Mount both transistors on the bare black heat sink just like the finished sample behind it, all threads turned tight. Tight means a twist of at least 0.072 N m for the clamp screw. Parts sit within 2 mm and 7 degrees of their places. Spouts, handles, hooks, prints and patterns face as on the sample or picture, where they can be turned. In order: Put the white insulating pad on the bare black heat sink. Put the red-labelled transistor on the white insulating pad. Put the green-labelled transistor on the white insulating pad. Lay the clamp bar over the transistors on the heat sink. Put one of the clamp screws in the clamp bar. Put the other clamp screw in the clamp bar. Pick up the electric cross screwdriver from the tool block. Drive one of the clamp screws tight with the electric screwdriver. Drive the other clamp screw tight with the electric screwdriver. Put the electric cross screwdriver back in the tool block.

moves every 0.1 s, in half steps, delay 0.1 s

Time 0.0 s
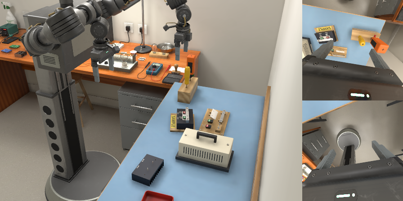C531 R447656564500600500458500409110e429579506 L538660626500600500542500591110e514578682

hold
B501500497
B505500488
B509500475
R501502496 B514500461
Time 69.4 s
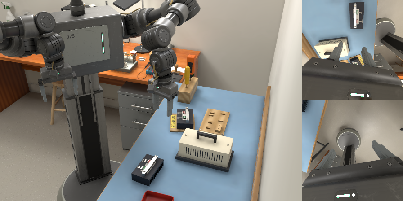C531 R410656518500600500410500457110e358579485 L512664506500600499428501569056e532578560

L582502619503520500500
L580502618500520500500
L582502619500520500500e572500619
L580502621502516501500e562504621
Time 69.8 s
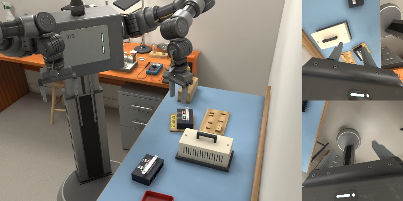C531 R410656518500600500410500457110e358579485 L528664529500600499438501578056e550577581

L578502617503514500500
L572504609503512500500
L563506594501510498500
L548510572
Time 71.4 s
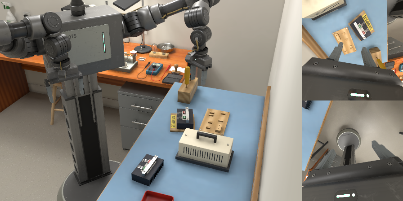C531 R418656518500600500413500450110e367579482 L553667571500600500440500580056e565583626

R503500502 B500500566
R502500501 B500500572
B500500576
B500500576
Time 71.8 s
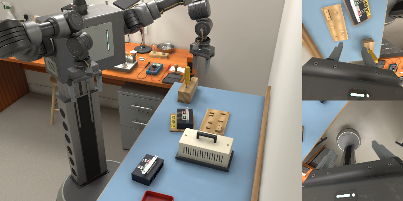C531 R438656521500600500425500433110e394579476 L559667601500600500425500566056e560583656

L499500502 B500500576
B500500572
B500500567
B500500560
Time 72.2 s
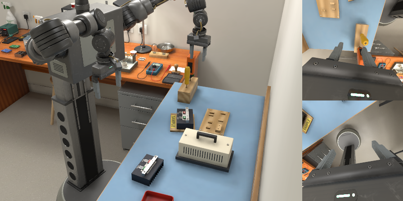C531 R458656529500600500442500419110e425579475 L559667634500600500412500548056e547583688

L500498497 B500500550
B500500539
B500500527
L498500496 B500500515
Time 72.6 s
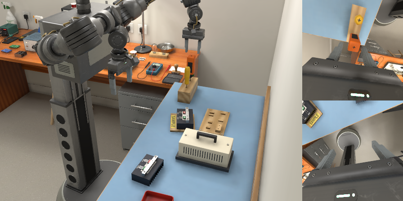C531 R470656537500600500454500411110e447579479 L555667654500600500406500535056e534583708

R497500498 L499500494
hold
hold
hold
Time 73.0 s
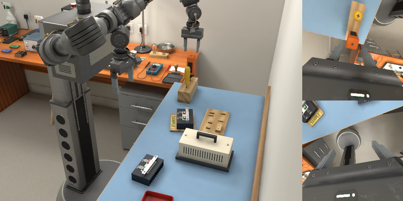C531 R471656537500600500455500410110e450579480 L554667656500600500406500533056e532583711

R500500500
hold
hold
hold
L500518500
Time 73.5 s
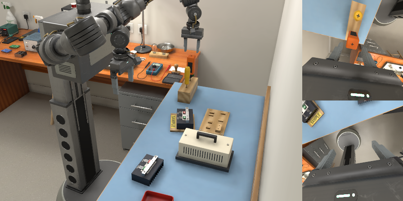C531 R471656537500600500455500411110e450579480 L554667656500600500406500533056e532583711

L502540501500502500500
L500566503
L502580501
L502582501
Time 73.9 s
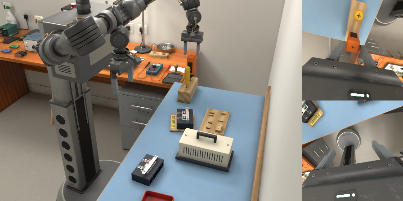C531 R470656537500600500455500411110e450579480 L554674656500600500406500534056e534587710

L500574500
L498556499
L498538499
L500518500
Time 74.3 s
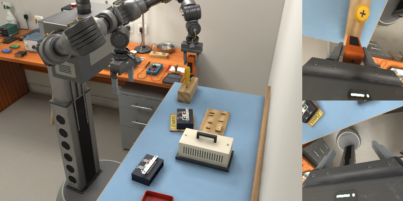C531 R471656537500600500455500411110e450579480 L554688656500600500406500534056e537595709

hold
L500500500
L498500499500500500460
L498500499500500500460
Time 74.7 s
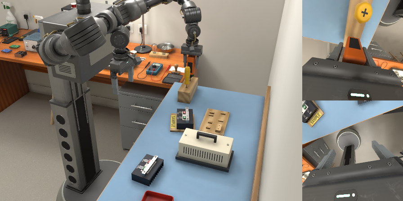C531 R470656537500600500455500411110e450579480 L554691656500600500406500534056e538596709

L500500500500500500460
L500498500500500500460
L500498500500500500490
L500498500500500500490
L500498500500500500490
hold
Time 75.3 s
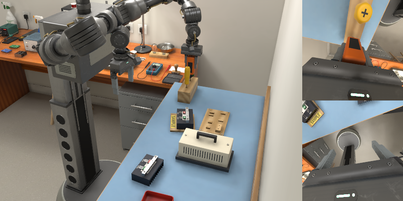C531 R471656537500600500455500411110e450579480 L554691656500600500406500534042e538596709

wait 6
L498496499
hold
hold
L499478502
L499454502
L498432499
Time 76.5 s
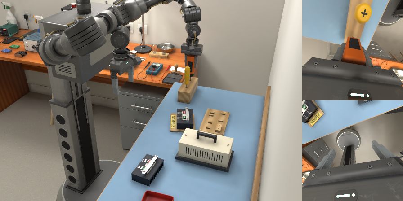C531 R471656537500600500455500411110e450579480 L554689656500600500406500534042e538596709

L498418499
L500408497
L501402493
L507394472e480424474
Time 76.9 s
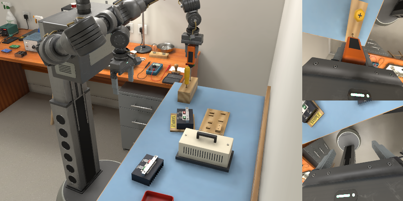C531 R471656537500600500455500411110e450579480 L554673656500600500406500534042e534589711

L514388447e485408445
L525404415e500416413
L532432387e516442390
L537464368e527464370
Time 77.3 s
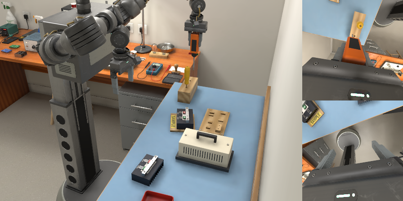C531 R470656537500600500455500411110e450579480 L557653644500600500406500534042e532574702

L536484362e526478365
L527496360e522490364
L516498359e515498363
L501498358e505502366
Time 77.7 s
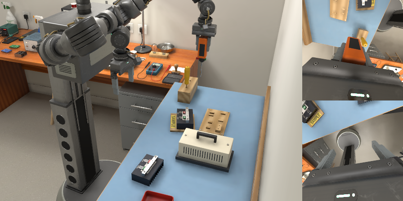C531 R471656537500600500455500411110e450579480 L564650617500600500406500534042e537569675

L488498358e495504368
L476498360e487506372
L466500363e479508376
L457502365e472512378
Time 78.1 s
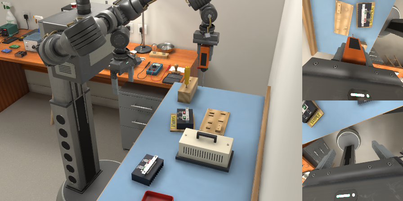C531 R471656537500600500455500411110e450579480 L560650586500600500406500534042e535570642

L452510372e467518381
L453522383e467526391
L462536403e472534411
L476542437e485534442
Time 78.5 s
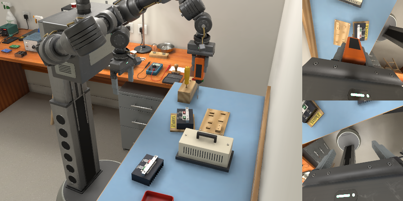C531 R470656537500600500455500411110e450579480 L552653565500600500406500534042e530573625

L488538470e498528470
L498522493e503514493
hold
hold
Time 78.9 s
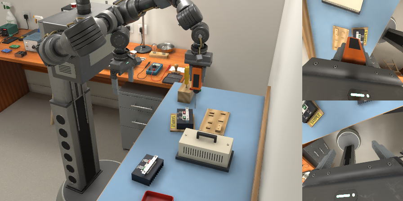C531 R471656537500600500455500411110e450579480 L550660558500600500406500534042e528578617

hold
hold
B500500497
B500500488
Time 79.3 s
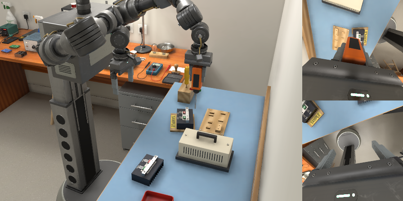C531 R470656537500600500455500411110e450579480 L550660558500600500406500534042e528578617

L499498502 B500500475
B500500462
R494500495 L494498495 B500500451
L495496493 B500500441
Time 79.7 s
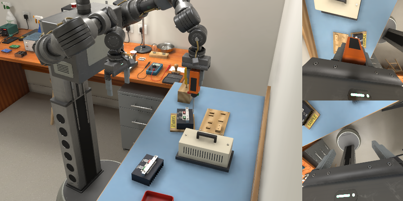C531 R464656533500600500448500415110e441579477 L545660548500600500409500542042e528578610

B500500434
L497496500 B500500427
B500500424
B500500424
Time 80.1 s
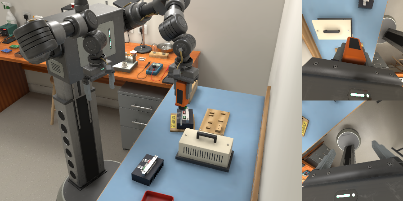C531 R446656523500600500432500427110e414579474 L528660521500600500420500559042e525579587

B500500424
B500500428
B500500433
B500500442
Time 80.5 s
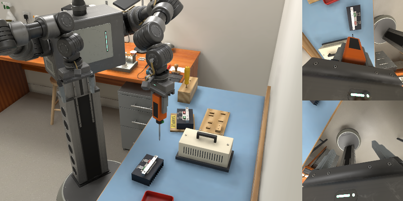C531 R425656518500600500417500444110e382579477 L504660498500600500435500576042e515579562

B500500451
L503498502 B500500462
B500500474
B500500488
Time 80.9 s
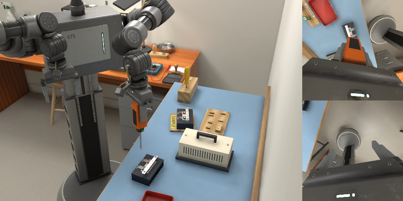C531 R411656517500600500410500456110e362579484 L487660487500600500446500584042e506579547

R504500501 L505498504
hold
hold
hold
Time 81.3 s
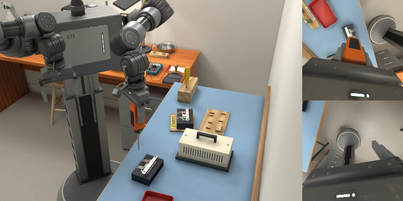C531 R411656517500600500410500457110e359579485 L487660486500600500447500585042e505579545

hold
R499498502
hold
hold
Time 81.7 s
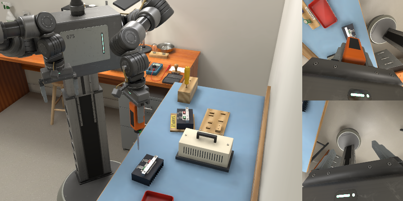C531 R411656517500600500410500457110e359579485 L486660486500600500447500585042e506579545

hold
hold
L502510491
L508524481
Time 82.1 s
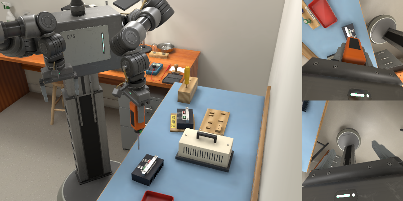C531 R411656518500600500410500457110e360579485 L487660486500600500447500585042e505578546

L516544467
L520556459
L518556461
L513548467
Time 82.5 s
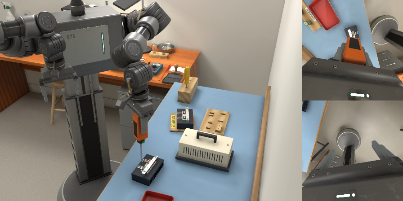C531 R411656517500600500410500457110e360579485 L490670480500600500447500585042e502585541

L508532481
L503520493
L501508498
L500506500
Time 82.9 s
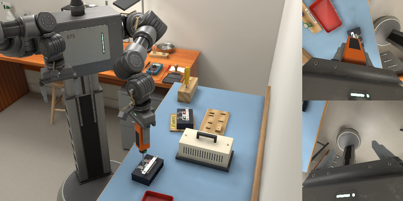C531 R411656517500600500410500457110e360579485 L491676476500600500447500585042e499592538

hold
hold
hold
hold
L503500505
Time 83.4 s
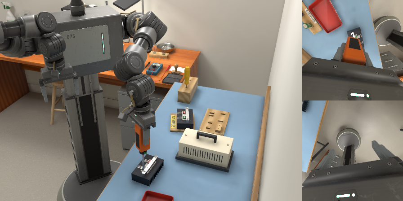C531 R411656517500600500410500457110e360579485 L491677476500600500447500585042e499593538

L505504507
L503506505
L502506504500502500500
L500508503
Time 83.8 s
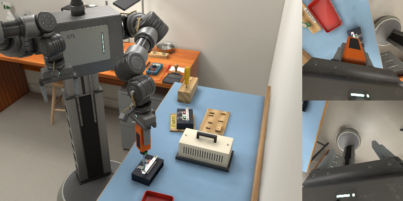C531 R411656517500600500410500457110e360579485 L492678476500600500447500585042e500593538

L499512502
L499512502
hold
L500512500502502501500
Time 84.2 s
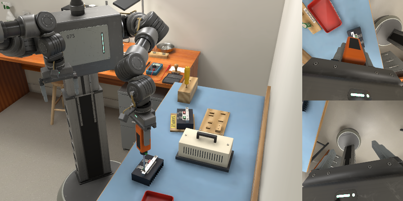C531 R411655518500600500410500457110e360579485 L492678477501600499447501585042e501594538

hold
L500514500
hold
hold
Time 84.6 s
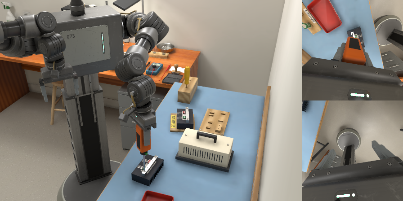C531 R411656518500600500410500457110e360579485 L492679477500600499448501585042e501594538

L500514500502502501500
hold
hold
hold
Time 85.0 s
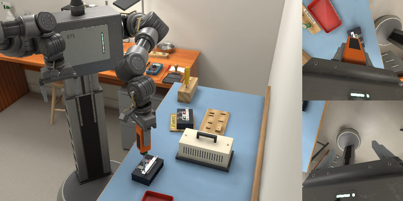C531 R411656518500600500410500457110e360579485 L492679477500600499448501586042e501594538

L499512502500502500500
hold
L500510500502502501500
hold
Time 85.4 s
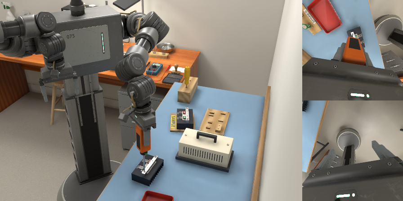C531 R411655518500600500410500457110e360579485 L492679477500600499449501586042e501594538

L500508500503502500500
hold
L499508502500502500500
hold
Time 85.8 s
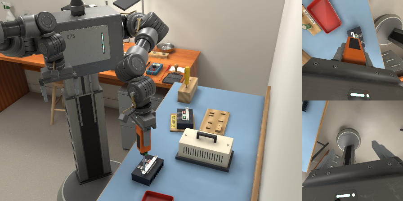C531 R411656518500600500410500457110e360579485 L492679476500600500450500586042e500594538

hold
L500506500502502501500
hold
hold
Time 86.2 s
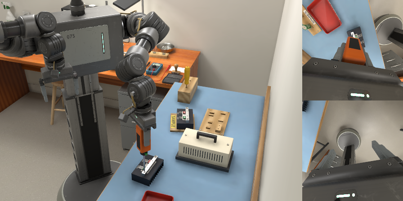C531 R411655518500600500410500457110e360579485 L492679477500600499450501587042e501594538

hold
L499504502500502500500
hold
hold
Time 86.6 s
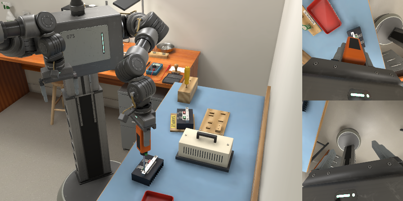C531 R411656518500600500410500457110e360579485 L492679477500600499451501587042e501594538

hold
hold
L499506502500502500500
hold
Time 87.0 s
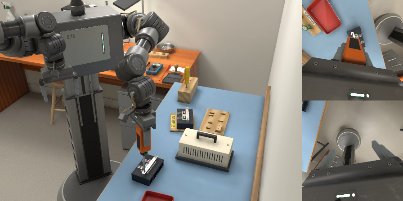C531 R411656518500600500410500457110e360579485 L492679477500600499451501587042e501594538

L500506500502502501500
hold
hold
L499506502500502500500
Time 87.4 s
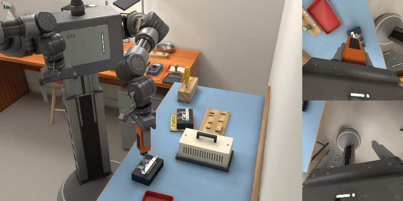C531 R411655518500600500410500457110e360579485 L492679476500600500452500588042e501594538

hold
hold
hold
L500506500503502500500
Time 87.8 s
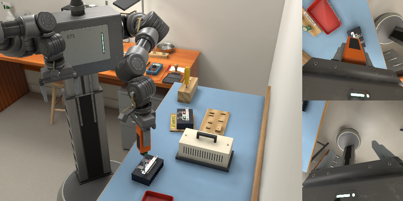C531 R411655518500600500410500457110e360579485 L492679477500600499453501588042e501594538

hold
hold
L499506502500502500500
hold
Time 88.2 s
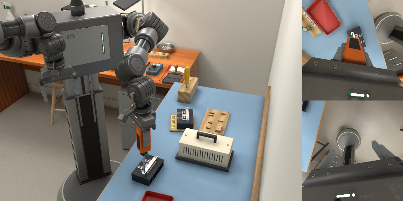C531 R411656518500600500410500457110e360579485 L492679476500600500453500588042e500594538

hold
hold
hold
hold
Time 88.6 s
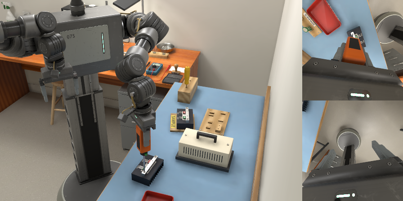C531 R411655518500600500410500457110e360579485 L492679477500600500454501589042e501594538

L499506502500502500500
hold
hold
hold
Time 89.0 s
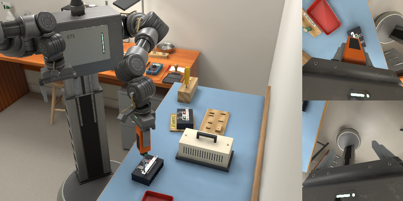C531 R411656518500600500410500457110e360579485 L492679477501600499455501589042e501594538

hold
L500498500500500500500
hold
hold
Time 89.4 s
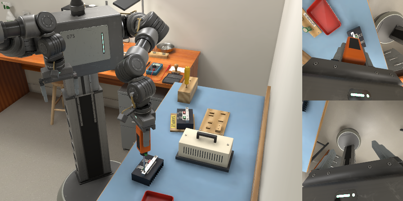C531 R411656518500600500410500457110e360579485 L492679477500600499454501589042e501593538

hold
hold
L500484500
L502472504
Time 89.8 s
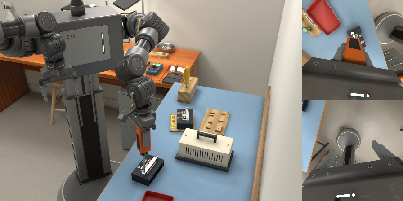C531 R411656517500600500410500457110e360579485 L492679477500600499454501589042e501593538

L511464522
L522470543
L535482569
L543492583
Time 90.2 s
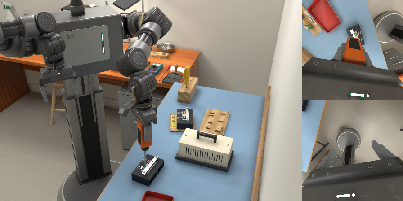C531 R411656517500600500410500457110e360579485 L494675480501600499455501589042e506588541

L543500581502500501500
L534504566
L520508542
L507510521
